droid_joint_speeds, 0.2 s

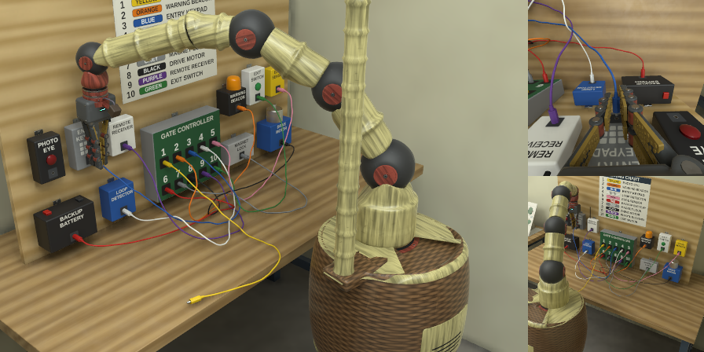R joints -38 35 15 57 -2 69 26, 634 465 1025, 7 2 -100, -22 98 0, 12. Torso joints 163. Base. Camera -887 1087 1733, 71 -55 -43, -61 -79 0

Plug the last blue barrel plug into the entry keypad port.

[0.01, 0.09, -0.04, -0.09, 0.00, 0.06, 0.03, 1.00, 0.000, 0.000, 0.000, 0.00]
